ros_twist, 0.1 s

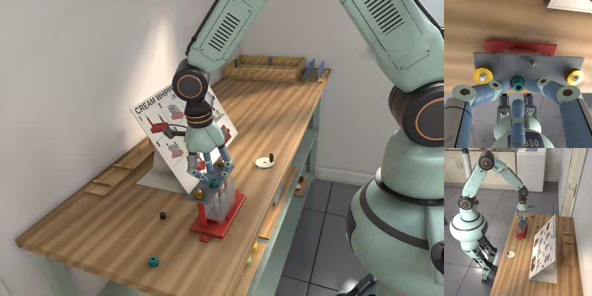R 424 74 967, -4 -11 -99, -42 -90 11, 27, tips 0 -22 147, 18 10 147, -19 11 146. Base. Camera 96 679 1421, 38 -79 -49, -91 -40 -7

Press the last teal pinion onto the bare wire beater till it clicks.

twist: {linear: {x: 0.031, y: 0.081, z: 0.040}, angular: {x: 0.06, y: 0.01, z: 0.00}}
gripper: {position: 0.051}
thumb: {thumb_x: 0.000, thumb_y: 0.000, thumb_z: 0.000}
index: {index_x: 0.000, index_y: 0.000, index_z: 0.000}
middle: {middle_x: 0.000, middle_y: 0.000, middle_z: 0.000}
cmd_vel: {linear: {x: 0.000, y: 0.000}, angular: {z: 0.00}}
